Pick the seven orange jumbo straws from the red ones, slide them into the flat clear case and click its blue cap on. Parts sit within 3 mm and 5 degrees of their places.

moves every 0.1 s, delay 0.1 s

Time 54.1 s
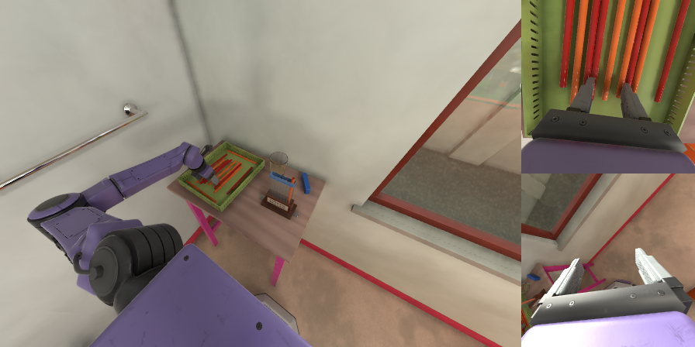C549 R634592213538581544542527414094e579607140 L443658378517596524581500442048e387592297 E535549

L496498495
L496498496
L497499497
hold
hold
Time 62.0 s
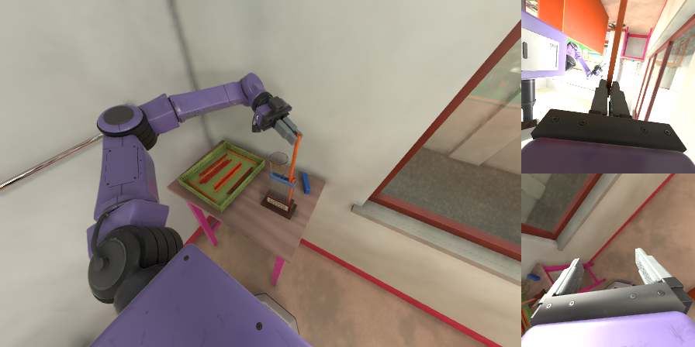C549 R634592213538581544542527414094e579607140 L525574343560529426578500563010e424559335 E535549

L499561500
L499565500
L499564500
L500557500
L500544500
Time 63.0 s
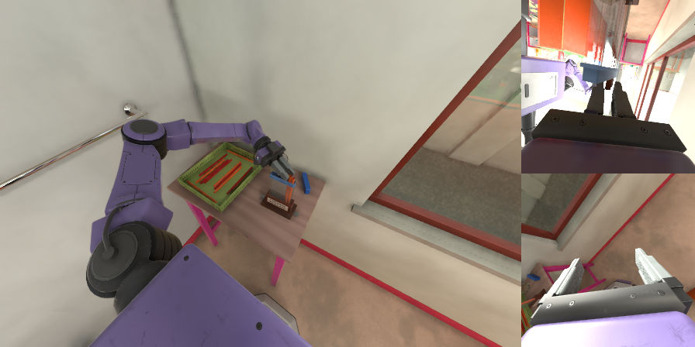C549 R634592213538581544542527414094e579607140 L525611343560529426578500563018e427569337 E535549

hold
hold
L497497503502501500500
L493494507504502500500
L486490514508505500500
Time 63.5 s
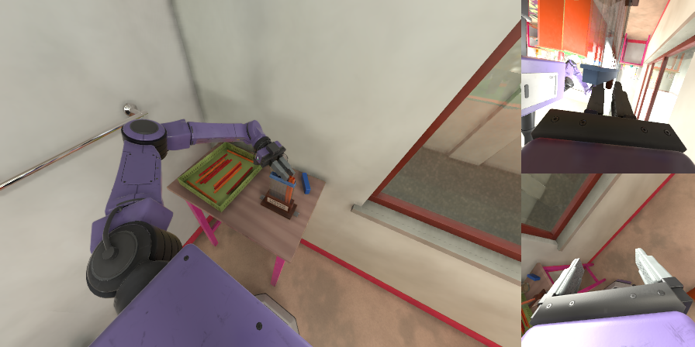C549 R634592213538581544542527414094e579607140 L524611343560530426578499562018e427568337 E535549

L478489518512507501500
L469492521516510501500
L462499520518511501505
L457505519520512500500
L455508517520513500500
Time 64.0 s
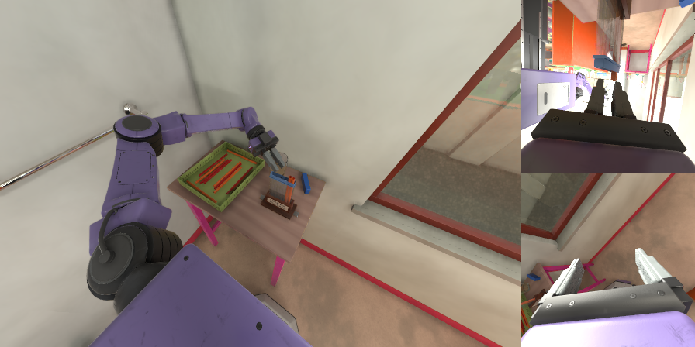C549 R634592213538581544542527414094e579607140 L513608351551545427585488552023e424564336 E535549

L455510517520513501500
L455511517520513501500
L456514517520513501500
L457515517520513501500
L458517517520513501500
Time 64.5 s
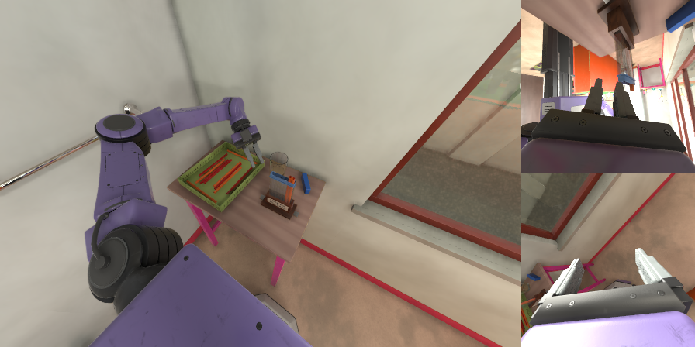C549 R634592213538581544542527414094e579607140 L494613359538566435592476530023e417563332 E535549

L458517517521512501500
L459519516521512501500
L460520516520512501500
L462521516520513501500
L463521517520513501500
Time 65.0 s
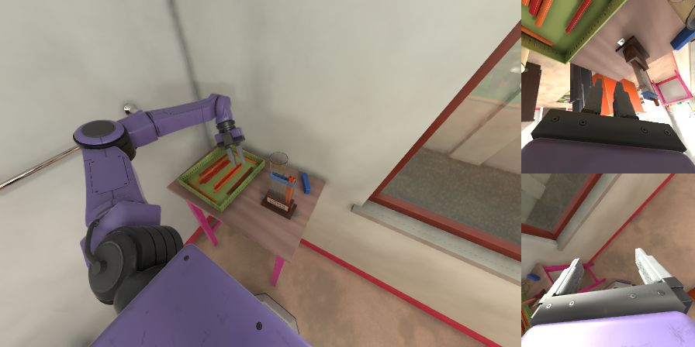C549 R634592213538581544542527414094e579607140 L477621366527583452596472505023e408565327 E535549

L463522518520512501500
L462522517520512501500
L462521517520512501500
L463521517520512501500
L463520518520512501500
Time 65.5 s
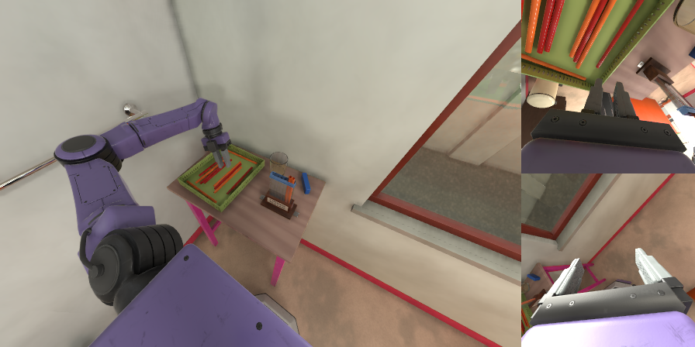C549 R634592213538581544542527414094e579607140 L461630373520595474595475480023e399571319 E535549

L463520518520512501500
L464520518520512501500
L464520517520512501500e482520473
L464520517520512501500
L464519517520512501500
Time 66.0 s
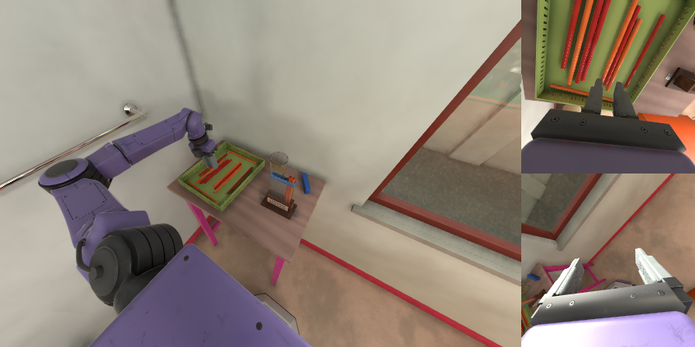C549 R634592213538581544542527414094e579607140 L445639381517599500589485457023e391581309 E535549

L468521516519511501500
L475523513517510501500
L484523509513508501500
L492519505509505500500
L497512502
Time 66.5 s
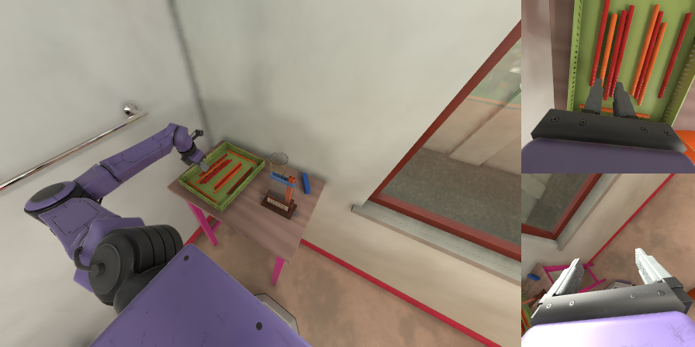C549 R634592213538581544542527414094e579607140 L434648387517596521581498442023e387587300 E535549

L500506500502501500500
hold
L500500500
hold
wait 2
L500504500
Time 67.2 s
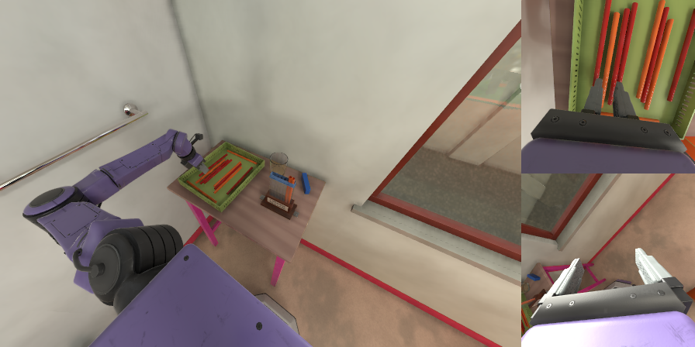C549 R634592213538581544542527414094e579607140 L433650387518596524581500441023e387588299 E535549

L500509500
L500516500
L500521500
L500520500
L500516500
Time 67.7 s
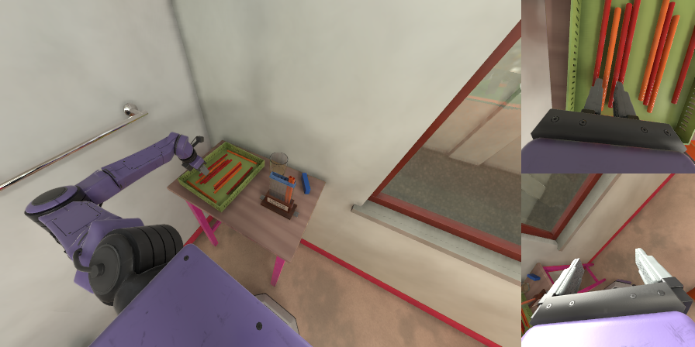C549 R634592213538581544542527414094e579607140 L433656387517596524581500441023e387588300 E535549

hold
L500503500501500500520
hold
hold
hold
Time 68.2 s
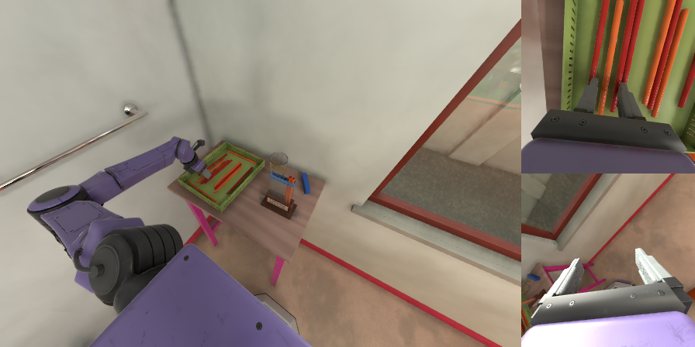C549 R634592213538581544542527414094e579607140 L433658387518595524581500441043e387588300 E535549

hold
L499498501
L499495500
L496495497
L493496492
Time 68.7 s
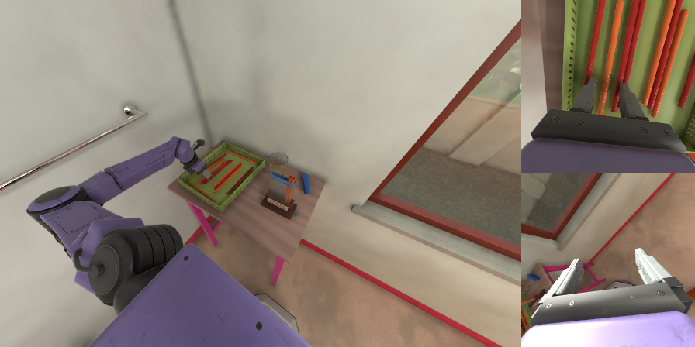C549 R634592213538581544542527414094e579607140 L433657387518595524581500441043e387588299 E535549

L487498485
L483499481
L483499482
L487500486
L493500492
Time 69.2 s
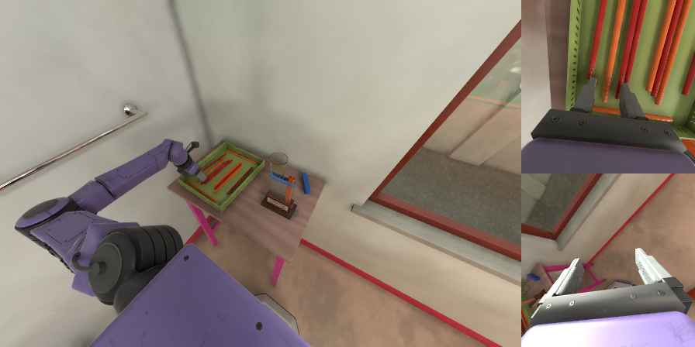C549 R634592213538581544542527414094e579607140 L428657382518595525581500441043e385591292 E535549

hold
L499500499
L500499500499500500470
hold
L500500500
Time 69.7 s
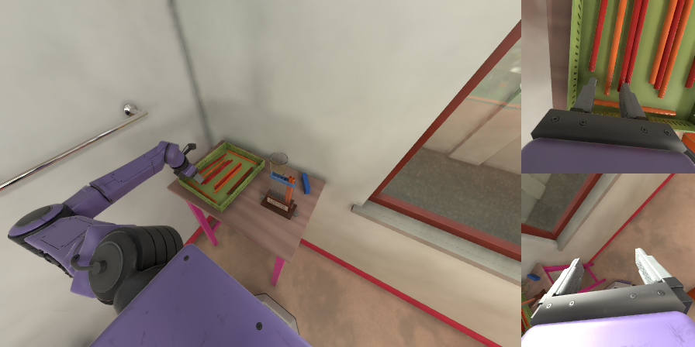C549 R634592213538581544542527414094e579607140 L426657379518595524581500441019e384591290 E535549

hold
hold
hold
L500503500
L500507500
L500510500
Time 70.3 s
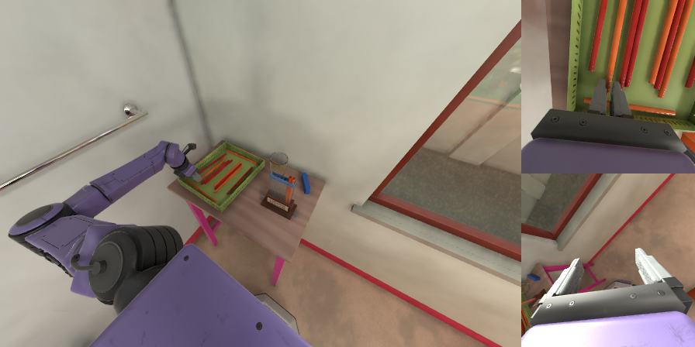C549 R634592213538581544542527414094e579607140 L426658379518596524581500441013e384591290 E535549

L500511500
L500508500
hold
hold
hold
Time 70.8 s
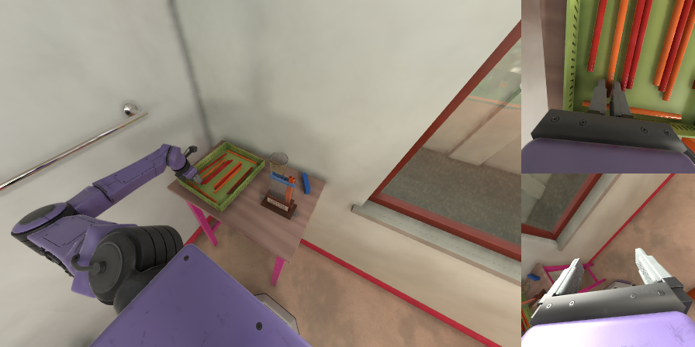C549 R634592213538581544542527414094e579607140 L426661379518596524581500441013e385592290 E535549

L501500500500500500496
hold
hold
hold
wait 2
L500493500
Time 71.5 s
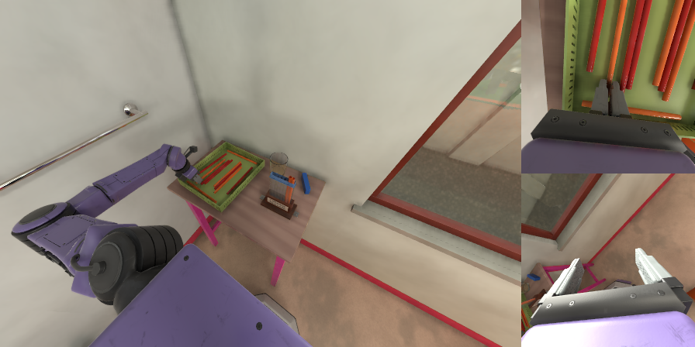C549 R634592213538581544542527414094e579607140 L426661379518596524581500441009e385592290 E535549

L500484499499500500500
L502468498497499500500
L506456496494497500500
L516447493490493500500
L527447489485490500500
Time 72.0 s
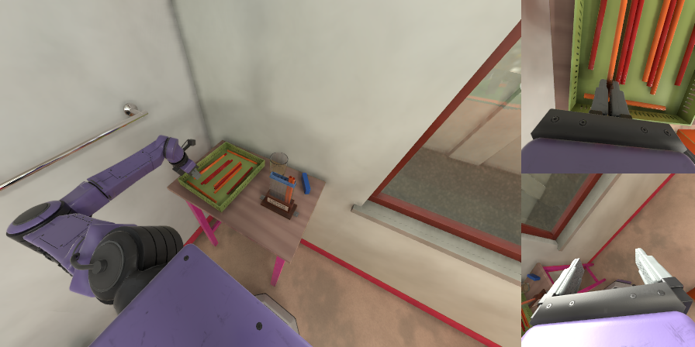C549 R634592213538581544542527414094e579607140 L428647378517597519582497443009e384589292 E535549

L536451485481488499500
L541456483479488499500
L542459482478488499500
L543460482478487500500
L543460482478487500500
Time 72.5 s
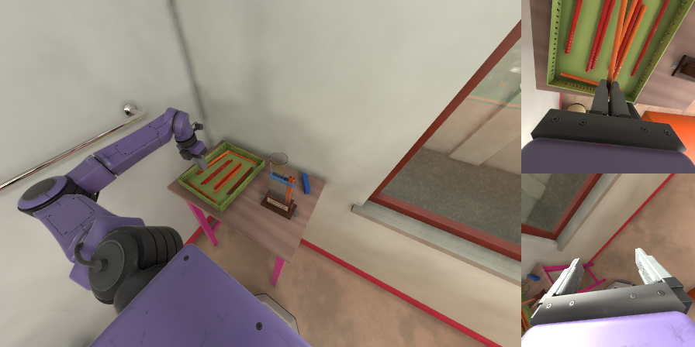C549 R634592213538581544542527414094e579607140 L444628371517598494591482462009e389580305 E535549

L543459482479487500500
L543459482479487499500
L543459482479487499500
L543459483479487499500
L543459483479488499500
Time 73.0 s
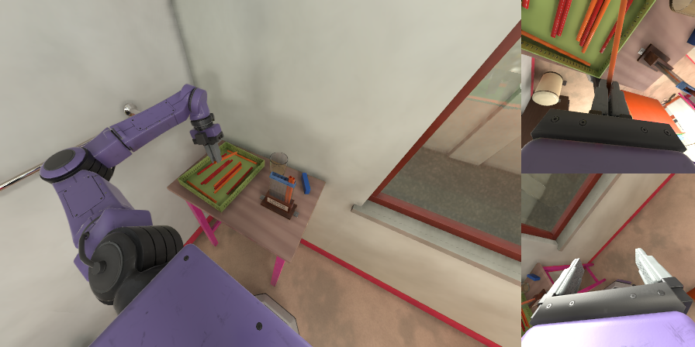C549 R634592213538581544542527414094e579607140 L463611364521592468596474488009e398571318 E535549

L543459483479488499500
L543459483479487499500
L543458484479487499500
L543458484479487499500
L543458484479487499500
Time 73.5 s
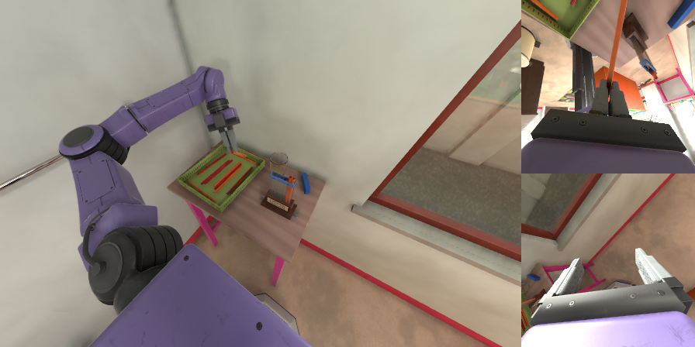C549 R634592213538581544542527414094e579607140 L481593357530578446595473514009e408563326 E535549

L544458484479487499500
L544458485479487499500e521495513
L544458485479487499500
L543461486479487499500
L543464486479487499500
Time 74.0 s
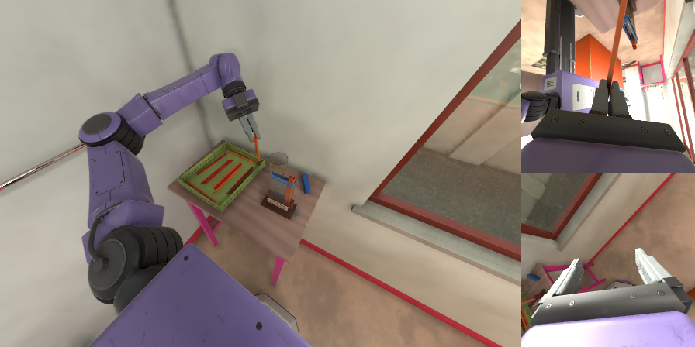C549 R634592213538581544542527414094e579607140 L498577351541561432591480537009e415561331 E535549

L542470487479487499500
L541476489479487499500
L539483491480488499500
L535489493481489499500
L527495495485491499500
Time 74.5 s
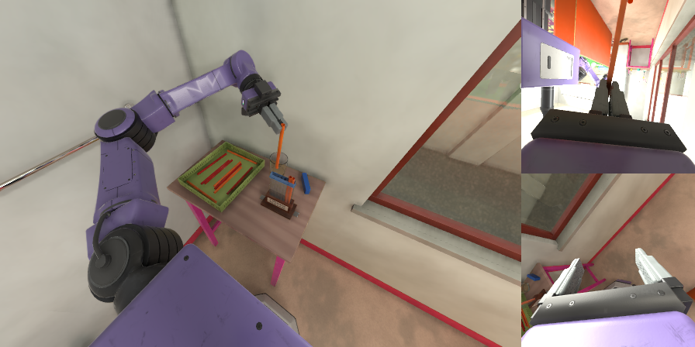C549 R634592213538581544542527414094e579607140 L517565345555537425581495558009e422560335 E535549

L518498497490493499500
L509500498
L504500499
hold
hold
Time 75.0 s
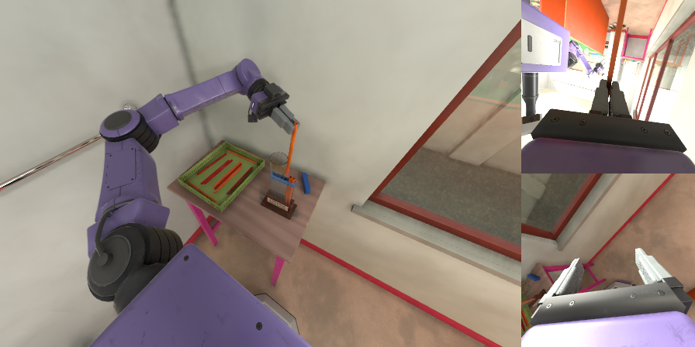C549 R634592213538581544542527414094e579607140 L522565344560530426578500563009e423561335 E535549

L500505500
L500511501499500500500
L500517501
L500521501
L500525500
L499530500
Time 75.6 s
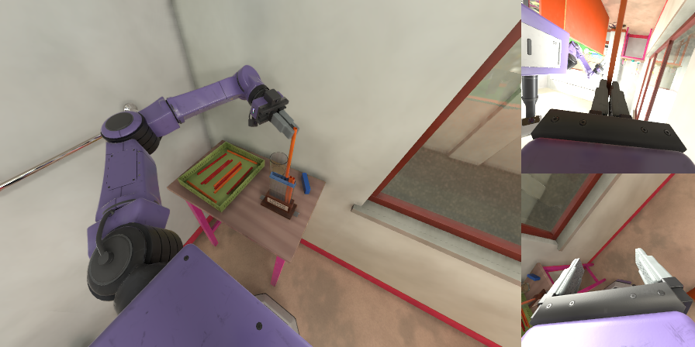C549 R634592213538581544542527414094e579607140 L522570344560529426578501563009e422563335 E535549

L499541499
L499552500
L500561500
L500565500
L500563500
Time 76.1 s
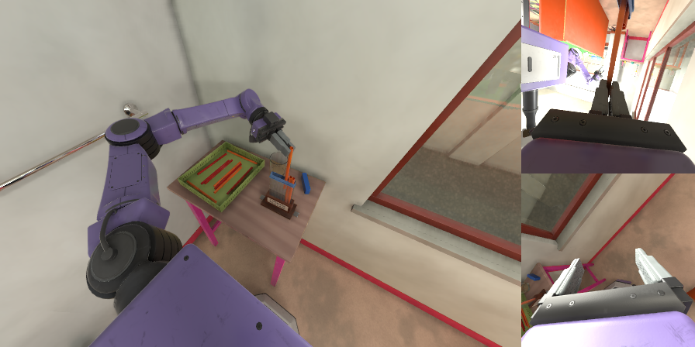C549 R634592213538581544542527414094e579607140 L522588345560529426578501563009e422567335 E535549

L500557500
L500543500
L500530500501499500509
L500516499
L499507499500500500500
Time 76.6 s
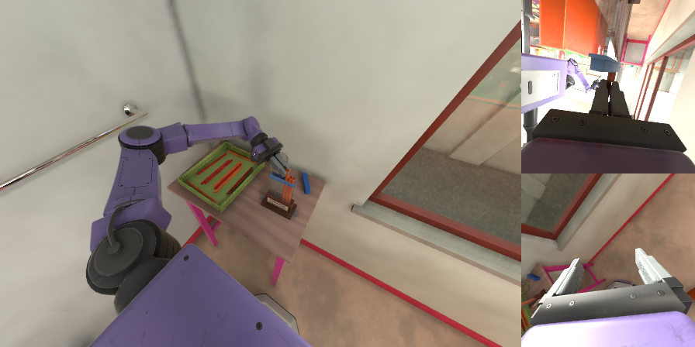C549 R634592213538581544542527414094e579607140 L522610344560529426578500563018e424573336 E535549

hold
L500500500
hold
hold
L497497503502501500500
